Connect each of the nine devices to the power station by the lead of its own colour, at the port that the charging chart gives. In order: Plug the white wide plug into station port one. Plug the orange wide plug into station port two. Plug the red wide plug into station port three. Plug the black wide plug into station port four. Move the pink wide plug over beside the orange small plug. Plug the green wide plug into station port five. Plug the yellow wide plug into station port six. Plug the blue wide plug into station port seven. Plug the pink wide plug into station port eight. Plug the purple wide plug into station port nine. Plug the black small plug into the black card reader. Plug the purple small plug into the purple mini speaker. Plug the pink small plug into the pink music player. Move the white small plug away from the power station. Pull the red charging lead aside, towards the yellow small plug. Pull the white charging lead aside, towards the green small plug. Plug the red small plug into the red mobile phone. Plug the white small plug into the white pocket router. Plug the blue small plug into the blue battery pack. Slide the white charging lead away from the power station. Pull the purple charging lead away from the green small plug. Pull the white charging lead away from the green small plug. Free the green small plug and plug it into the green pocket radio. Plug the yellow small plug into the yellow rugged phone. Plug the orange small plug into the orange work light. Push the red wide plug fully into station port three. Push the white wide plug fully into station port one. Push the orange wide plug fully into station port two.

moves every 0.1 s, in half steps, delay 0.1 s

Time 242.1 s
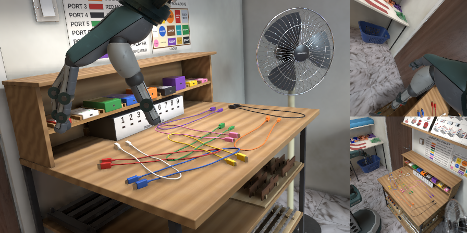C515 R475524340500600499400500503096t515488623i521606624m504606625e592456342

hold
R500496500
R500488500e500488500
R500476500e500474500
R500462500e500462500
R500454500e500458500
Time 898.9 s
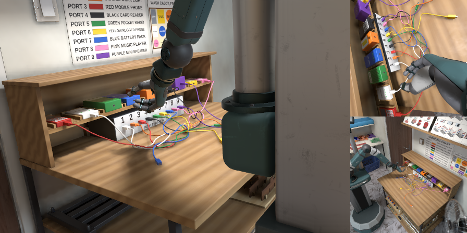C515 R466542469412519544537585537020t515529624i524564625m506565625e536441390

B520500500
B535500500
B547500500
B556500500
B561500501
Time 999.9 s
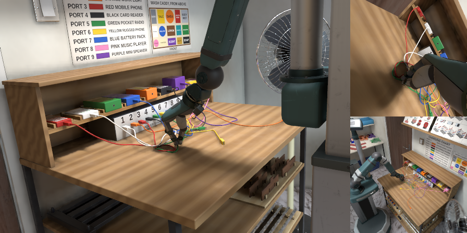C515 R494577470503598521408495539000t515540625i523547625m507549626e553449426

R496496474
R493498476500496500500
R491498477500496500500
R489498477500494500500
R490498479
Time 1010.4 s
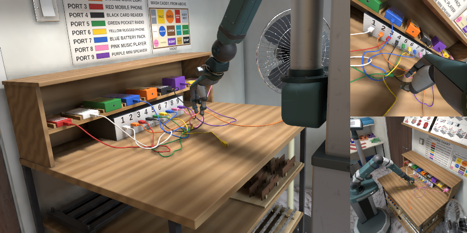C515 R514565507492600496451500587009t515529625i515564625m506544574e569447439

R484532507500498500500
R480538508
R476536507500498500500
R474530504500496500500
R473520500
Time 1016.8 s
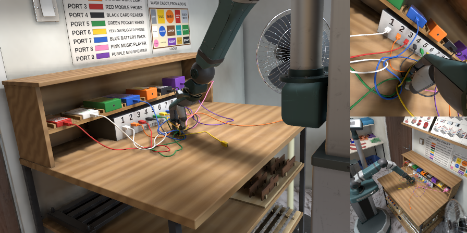C515 R495580505493600495443500582002t515534623i516559624m507543573e558463442

R507496506500502500500t501509498i501492498m500500497
R510492509i501491497
R514486509500504500500i501493498m500500497
R518478510t501505499i501496499m500500497
R521472509500504500500t500503499i500498499m500500497
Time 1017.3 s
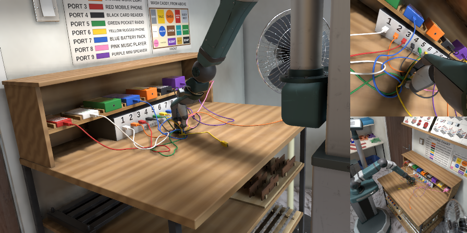C515 R497578507493600495445500583000t515536623i516557624m506543570e560461442

R521466505t500502500i500498500m500500497
R524458502500504500500t500501500i500499500m500501498
R528452494498504500500t499500500m500501500
R529450488496506501500i500499500m500500502
R523462481487516501500t500499500i500501500m500499503
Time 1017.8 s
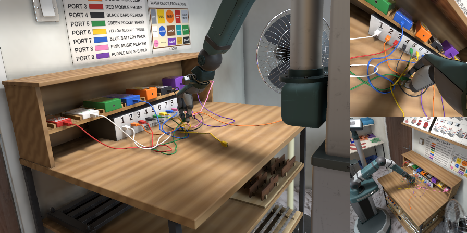C515 R503569508492600495447500585001t515536624i516559625m507544567e563453440

R519480474477524503500i499500500m500499503
R511496470469534503500m500500503
R508502467464540504500i500499500
R506506464465542502500
R506508464465542500500m500500501
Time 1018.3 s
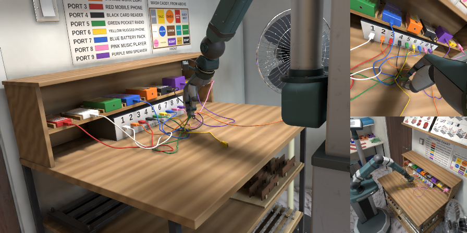C515 R507564499485595474472521594002t515534624i516560625m507544571e566447437

R506508464466544498500i500499500
R507508463468544495500m500500501
R507508461471544493500
R507506463471544491500
R505506462474546490500
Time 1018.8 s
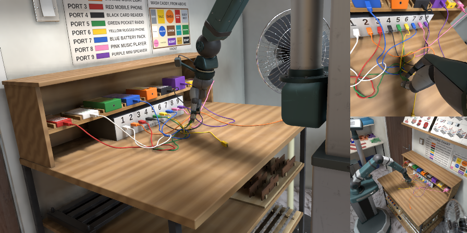C515 R508566490474587458507545589003t515534624i515560626m507544572e565448436

R504506464476544488500
R505506468480536489500
R503504478486524491500
R501502488493512494500
hold
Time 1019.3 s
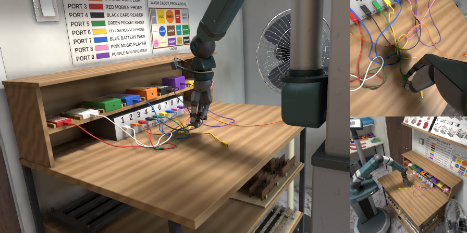C515 R509567481466581452541559570003t515534624i516560626m507544572e562449435

R502500499500500500500
R502500500
Rm500500501
hold
hold
hold
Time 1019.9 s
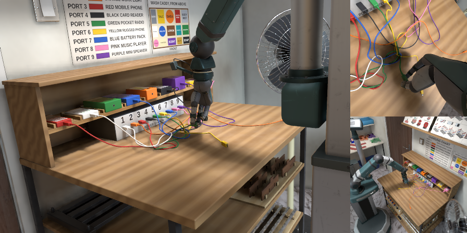C515 R509567481466580452541559569003t515534624i516560626m507544573e562449435

hold
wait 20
Rt500504500i501496499
Rt500508498i501492497m500500498
Rt500512496i502488495m500500497
Rt501513496i502488496
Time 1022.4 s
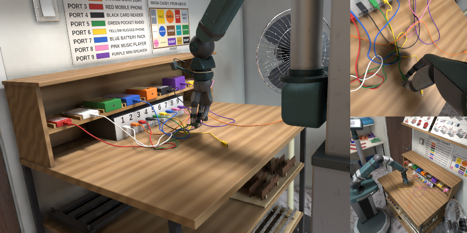C515 R509567481466580452541559569000t515536624i516557625m507544572e562449435

Rm500500497
Rm500500497
Rm500500497
Rm500500497
hold
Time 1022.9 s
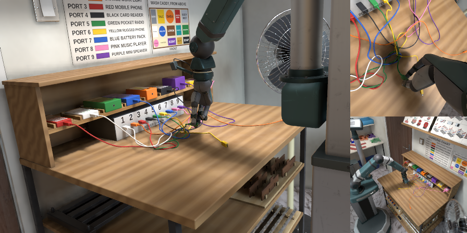C515 R509567481466580452541559569000t514537624i516557625m507544567e562449435

Rm500500497
hold
hold
Rt503511496m500501498
hold
hold
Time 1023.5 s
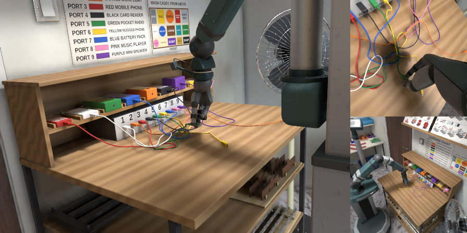C515 R509567481466580452541559569000t514537624i516557625m507544564e562449435

hold
hold
hold
hold
hold
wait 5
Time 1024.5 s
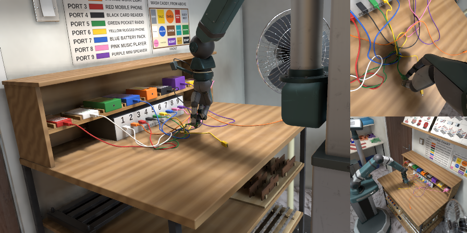C515 R509567481466580452541559569000t515537624i516558625m507545563e562449435

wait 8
Rt504511496
hold
hold
hold
hold
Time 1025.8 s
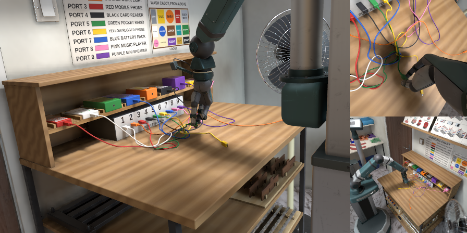C515 R509567481466580452541559569000t516537624i516558625m507545563e562449435

hold
hold
hold
hold
hold
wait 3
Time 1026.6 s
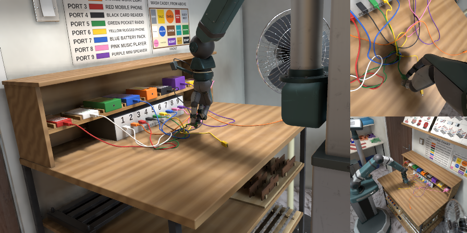C515 R509567481466580452541559569000t517537624i516558625m507545563e562449435

hold
hold
hold
hold
Rt501511497
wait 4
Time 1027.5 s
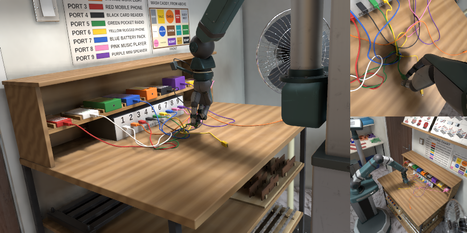C515 R509567481466580452541559569000t516537624i516558625m507545563e562449435

hold
hold
hold
hold
hold
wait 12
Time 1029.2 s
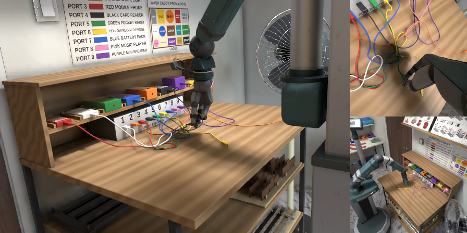C515 R509567481466580452541559569000t516537624i516558625m507545563e562449435

hold
hold
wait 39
R503498505503492503500
R506498510509484506500
R510500517514474509500
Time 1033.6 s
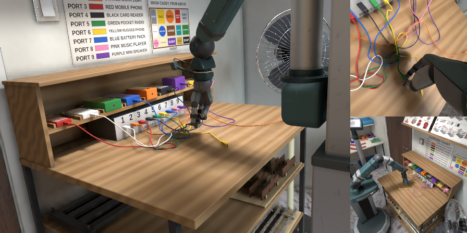C515 R509567481466581452538559572000t516537624i516558625m507545563e563448435

R512500519518466510500
R513498522522462509500
R515498522524462510500
R515498522525462508500
R515500522526462504500
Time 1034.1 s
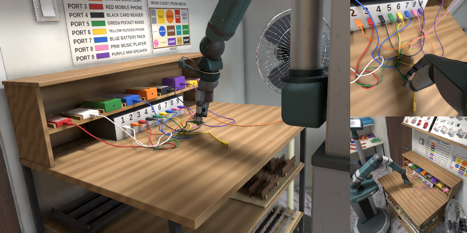C515 R513567487474587458508545589000t516537624i516558625m507545563e567445435

R513500522526464504500
R513500522528464502500
R516498520529464501500
R516498520531464499500t503512496i501490496
R514498520531464497500
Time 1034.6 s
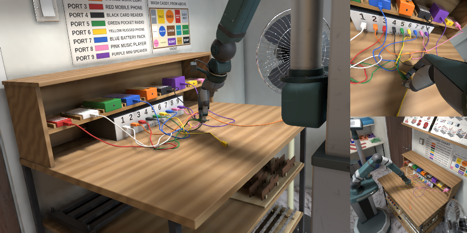C515 R517568493484595474476522594000t515537624i516558625m507545563e570443436

R514500520531466497500
R513502526528472496500
R511506531524480495500
R506508543
R503512550506500499500
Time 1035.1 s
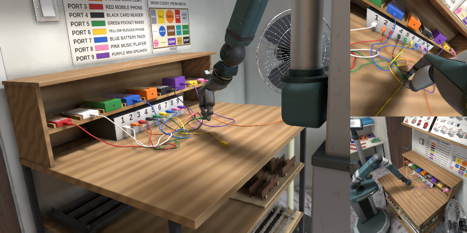C515 R520568501492600495453501588000t516537624i516558625m507545563e571445438

R501514556502506500500
R499514557
R494514552500504500500
R488512544
R481512528
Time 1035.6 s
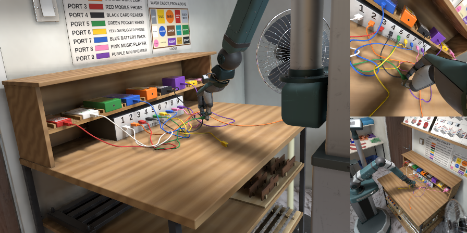C515 R519572515492600496456500590000t516537624i516558625m507545563e570454445

R478510515
R477508501502496500500
R477506493502496500500
R476508488500496500500
R476506488500496500500
